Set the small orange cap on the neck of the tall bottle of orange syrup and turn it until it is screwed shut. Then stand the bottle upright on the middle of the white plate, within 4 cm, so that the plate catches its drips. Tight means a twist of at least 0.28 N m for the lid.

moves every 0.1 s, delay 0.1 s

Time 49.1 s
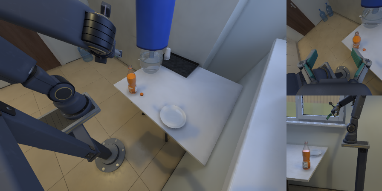C551 R459546347466553578592535516096e409488298

hold
R503505503501498497500
R508512508503495493500
R513518512506492488500
R516522515508489483496
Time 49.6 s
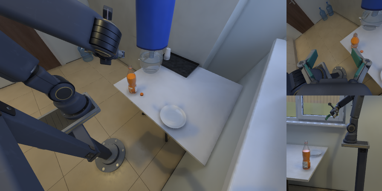C551 R463551351466552578594524525096e415487304

R517525517509486479500
R518527518511483475495
R518527518512482472500
R517526516512482472494
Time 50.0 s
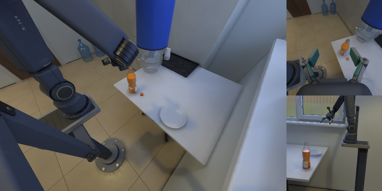C551 R470561357466553578589490545088e428486322

R516525515511481471500
R515525515510481470493
R515525515507481470500
R514524514504481470493
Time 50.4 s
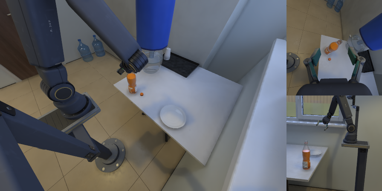C551 R478574365468557576552444564078e442492339

R513524513502480470500
R513524512501479470494
R513524512500479471500
R513524512498478472495
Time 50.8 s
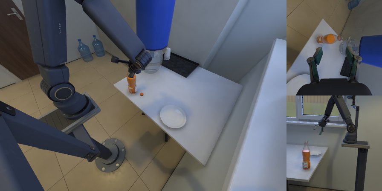C551 R484585371473569567500431572069e445495344

R512524512497477473500e498506515
R511524512496476474496e497506516
R511525511494474475500e498507516
R512525511493473476500e498508517
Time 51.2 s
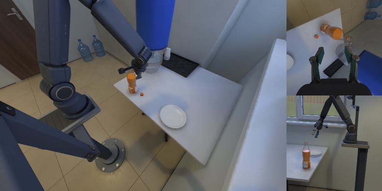C551 R489596376480583552448446566062e445498351

R511526511492473478500
R511527511491472480500
R511528511490471482500
R511529511489471483497
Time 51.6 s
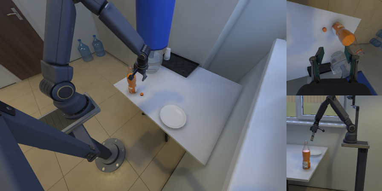C551 R494608381489594533411476539062e446504360

R510532512488470485500
R509535512487469488500e500527531
R509538512487470490500e500533533
R508542512487471492500
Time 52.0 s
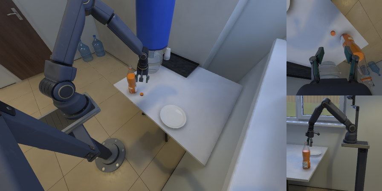C551 R499624386497599510400497495059e447516373

R506544512490478495500
R504541510496490497500
R501536507499497499500
R499532505
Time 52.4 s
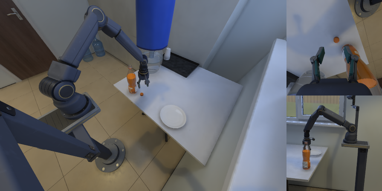C551 R501642391500600500404500474059e451530381

R499526504e506519507
R498521503e503515506
R498514502
R499506500
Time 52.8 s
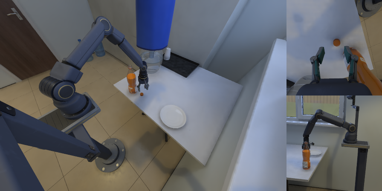C551 R500652392500600500403500474059e453537384

R500501500
hold
hold
R500501500
R498508501
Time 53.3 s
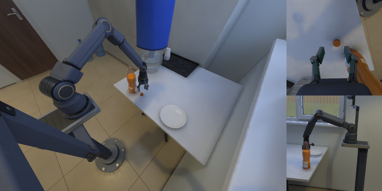C551 R500652392500600500403500474059e453538384

R495515502500500500492
R494520502
R495522503500500500485
R496521502
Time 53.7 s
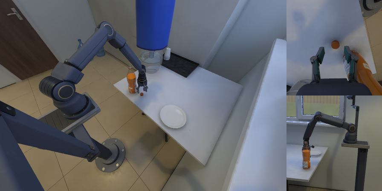C551 R498659393500600500403500474058e454541385

R497518501
R499513500
R500509500
R500505501
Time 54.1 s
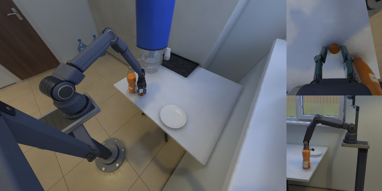C551 R497667393500600500403500474044e456548386

hold
hold
R500500500500500500460
R500500500500500500460
R500500500500500500460
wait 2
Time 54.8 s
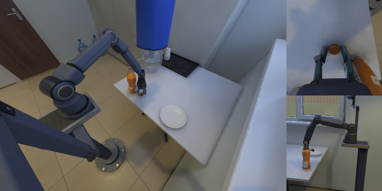C551 R497667394500600500403500474044e456548386

R500500500500500500460
R500500500500500500464
hold
hold
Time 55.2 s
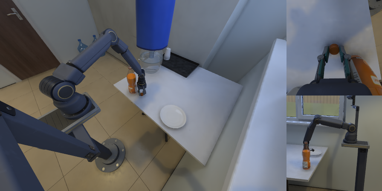C551 R497667394500600500403500474031e456548386

hold
hold
hold
R502489498e496493500
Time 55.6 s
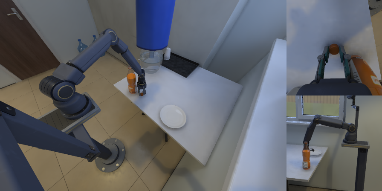C551 R497667394500600500403500474030e456548386

R504478497
R505469498
R506462497
R507455497500497500500
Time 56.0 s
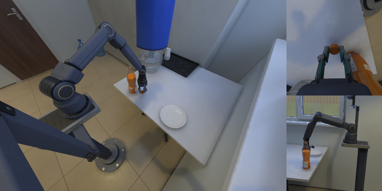C551 R499656392500600500403500474030e455542385

R507450497500493500500e488467490
R505447497499485500500e486467488
R503446497499477500500e488466484
R502446498499471501500e489466481
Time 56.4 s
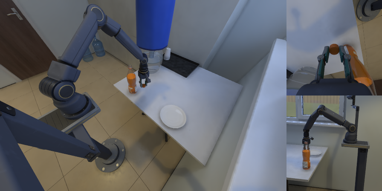C551 R501631391501600500411501454030e448522378

R500446500499467501500e489467479
R498446501500464500500e488469477
R496446503500463500500
R493446505499463500500
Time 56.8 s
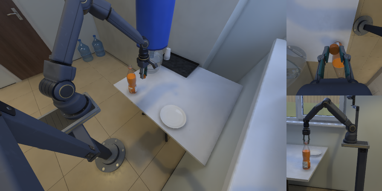C551 R501609391500600501441501419030e444511370

R488448507499464500500
R480453511500466501500
R472461515500470501500
R466477518499477500500
